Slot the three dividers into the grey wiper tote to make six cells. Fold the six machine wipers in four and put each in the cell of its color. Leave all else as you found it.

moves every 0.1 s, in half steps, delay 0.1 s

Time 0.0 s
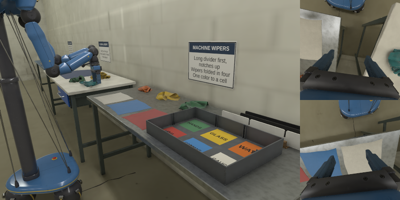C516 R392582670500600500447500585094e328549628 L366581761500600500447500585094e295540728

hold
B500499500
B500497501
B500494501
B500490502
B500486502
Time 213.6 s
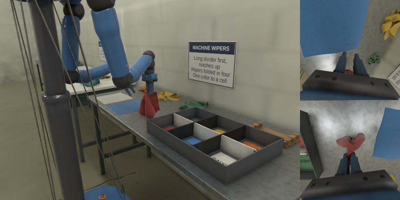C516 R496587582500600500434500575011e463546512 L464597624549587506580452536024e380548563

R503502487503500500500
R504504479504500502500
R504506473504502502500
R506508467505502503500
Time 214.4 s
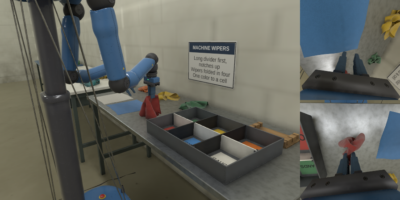C516 R498590571496600507434492575011e460549501 L464597624549587506580452536024e380548563

R507510458505502503500
R507508461507500505500
R510508461507500505500
R508510460505502503500
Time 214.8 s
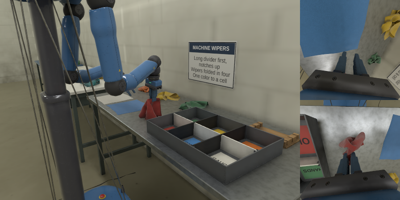C516 R499592562492599512435486575011e457550493 L464597624549587506580452536024e380548563

R510510461505502503500
R510510461507502505500
R511510460508502504500
R513510461508502504500
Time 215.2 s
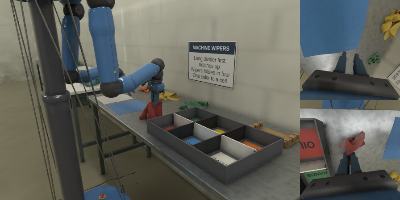C516 R502594553489598517437480575011e453551488 L464597624549587506580452536024e380548563

R514510463507502505500
R517510463507502505500
R517512463507502505500
R517512463507502505500
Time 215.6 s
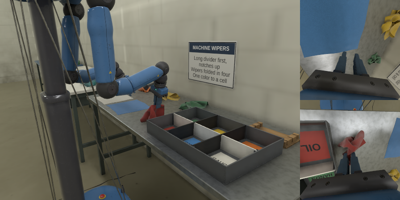C516 R505597544485596524440472575011e449551484 L464597624549587506580452536024e380548563

R517512463507502505500
R517510463507502505500
R517510463507500505500
R518512465505500503500
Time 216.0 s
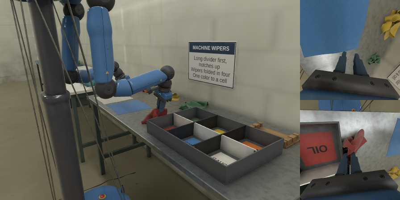C516 R509600535481594530441465573011e448551485 L464597624549587506580452536024e380548563

R521512465504502502500
R522512464
R521512462
R521514462
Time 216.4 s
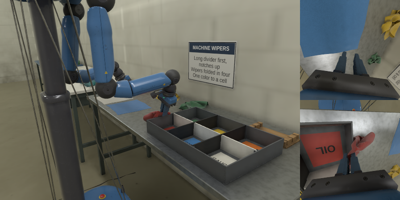C516 R514602527481593532442463573011e448551486 L464597624549587506580452536024e380548563

R521514465
R519510469
R515508475
R512506483
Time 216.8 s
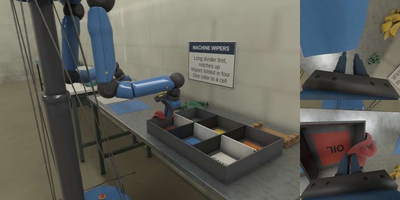C516 R518605521481593532442463573011e451551486 L464597624549587506580452536024e380548563

R508504488
R504502492
hold
R500500500
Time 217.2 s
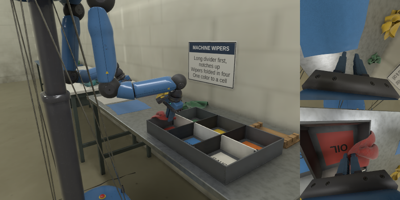C516 R519606519481593532442463573011e451551486 L464597624549587506580452536024e380548563

hold
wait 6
R500502497
R502504493
R504504492497500500500
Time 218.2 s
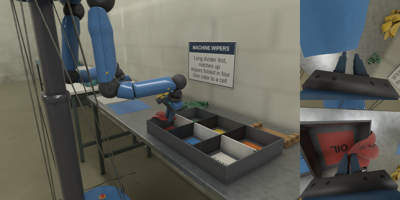C516 R519606518481593532442463573011e452551486 L464597624549587506580452536024e380548563

R505504491
R505506491497500500500
R504506492496500498500
R504506492
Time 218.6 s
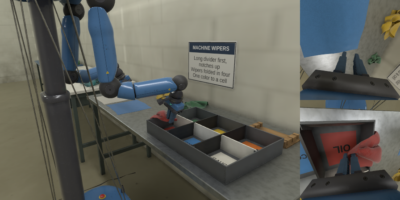C516 R520607516481594529442465574011e452551487 L464597624549587506580452536024e380548563

R504506492499502498500
R505506491497502497500
R504506489496500498500
R502506490497500500500
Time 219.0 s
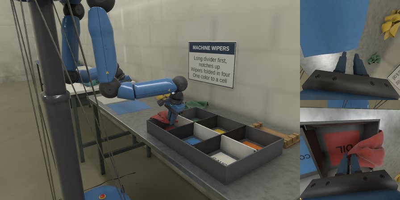C516 R521609514483595528442468575011e452551487 L464597624549587506580452536024e380548563

R504506492497500500500
R505506491
R505506491499500498500
R504508492496502498500
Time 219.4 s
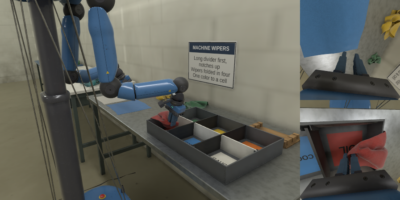C516 R522610512483595527442469575011e453551487 L464597624549587506580452536024e380548563

R504508492495502497500
R504508492
R504508492496500498500
R504508492496500498500
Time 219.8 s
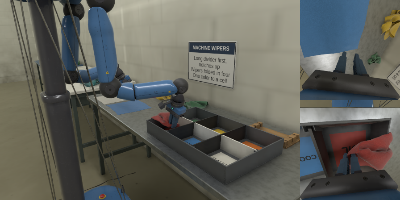C516 R523612510485596524442472577011e453551487 L464597624549587506580452536024e380548563

R503508495496500498500
R503510495495502497500
R505510493495502497500
R502508493496500498500
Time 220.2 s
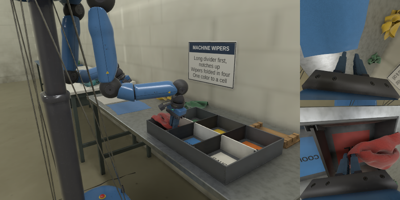C516 R524614509487597521442476578011e452551487 L464597624549587506580452536024e380548563

R502508493496500498500
R502510493495500497500
R502510493495502497500
R503508495496502498500
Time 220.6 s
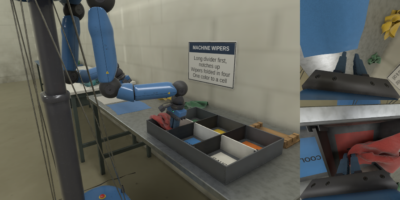C516 R524617508489598517442480579011e452551487 L464597624549587506580452536024e380548563

R503508495497500497500
R502506496497500497500
hold
hold
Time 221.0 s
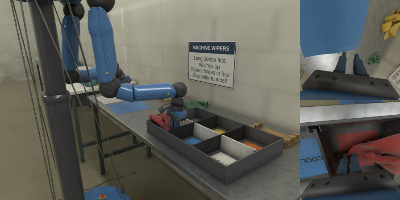C516 R525618507491598515442482580011e452551487 L464597624549587506580452536024e380548563

hold
hold
hold
hold
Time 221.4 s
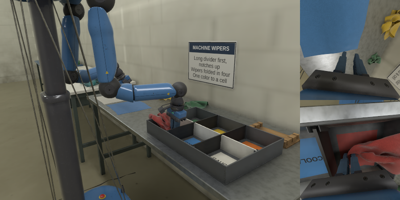C516 R525618507491598515442482580011e452551487 L464597624549587506580452536024e380548563

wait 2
L500500500500500500506
R500492503 L502498499497500497500
R498482504500498497500 L503494497493500495500
R496470508501496494500 L502492496489500493500
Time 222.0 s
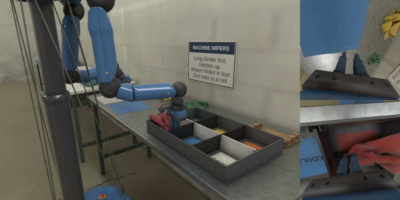C516 R525617507491598515442483580011e451551486 L465596624550586505580452536024e381548563

R494460512501496494500 L503492495484500490500
R494450515502496493500 L504490492481500487500
R494444518504496492500 L507488492477500485500
R495440519504494492500 L508488491476502486500
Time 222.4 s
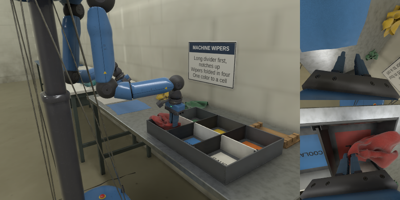C516 R524607510496599516439485577011e447551486 L465594623557582495575450543030e383549563

R495440519504490492500 L508486491477502488500
R495440522504486492500 L508486491477502490500
R495440522504482492500 L508488491474504493500
R495440522505480491500 L508490491475504495500
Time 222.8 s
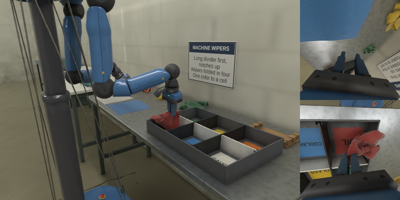C516 R523595514501598518432487573011e446550485 L467592621563575481572452550030e386549565

R496442524507480492500 L511488491475504495500
R496444527507480492500 L510488490475504495500
R494446528505480491500 L510488490476504496500
R494454531505478491500 L512490490477504498500
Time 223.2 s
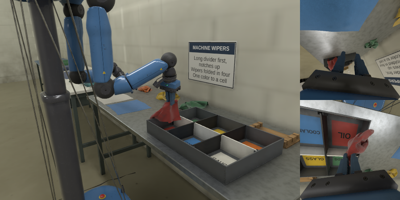C516 R522581520505597523420490559011e447551485 L469589619566566464572460557030e391550572

R492458535505478491500 L512492490477504498500
R490464539506476488500 L512492490480504498500
R490470544506472485500 L511494488482504497500
R488474546506472485500 L511494488483504498500
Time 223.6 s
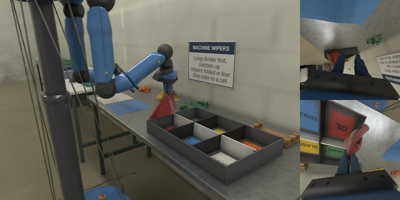C516 R520572528509596528410496543011e448551485 L472587616566558452573468561030e394551576

R487476547506472485500 L511494488483504498500
R488476549507472487500 L514494489483504498500
R488476549507472487500 L514494489483506498500
R488478549506472485500 L512494490482506500500
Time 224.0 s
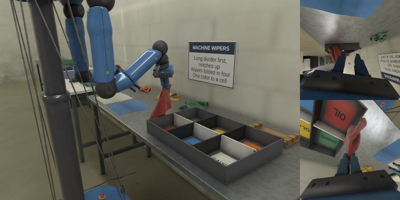C516 R517567539513593534403505523011e449551485 L475586614565550442575475562030e396551580

R488478549506472485500 L512494490482504500500
R486478550504472486500 L513494487483504498500
R486476550504472486500 L513494487483504498500
R486476550507472487500 L512494490483504498500
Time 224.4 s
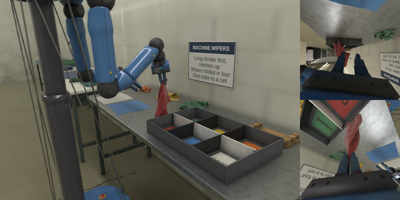C516 R514562550515590540401516501010e451551486 L478585611563541434577483562030e398550584

R485476548507472487500 L512494490483504498500
R485478548506472485500 L512492490482504500500
R488478549506472485500 L512494490482504500500
R486476550506472485500 L512494490483504498500
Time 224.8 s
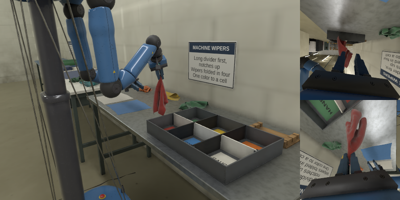C516 R511557561515587547406527481010e454551489 L481584609561531427578491561030e401550588

R485478548507472487500 L512494490483504498500
R487480541506476488500 L509494492486504499500
R491484533504482489500 L508494494489504499500
R492488525502486493500 L506496495492502499500
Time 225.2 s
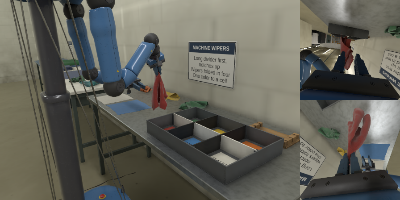C516 R508552571514583554414537465010e457550492 L483582607559521422580497559030e404549591

R494490518502490496500 L505498496492502499500
R496494508502494499500 L503498497
hold
hold
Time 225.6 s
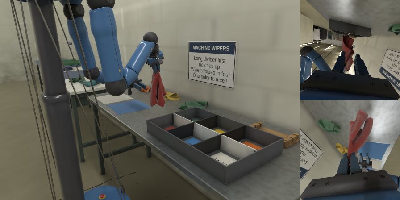C516 R507551574513582556418540459010e458550493 L484582606558517420581500558030e405549592

hold
hold
R500500500
hold
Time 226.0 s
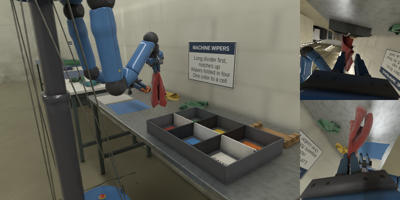C516 R507551574513582556418540460010e458550493 L484582606558517420581500559030e405549592

hold
hold
hold
hold
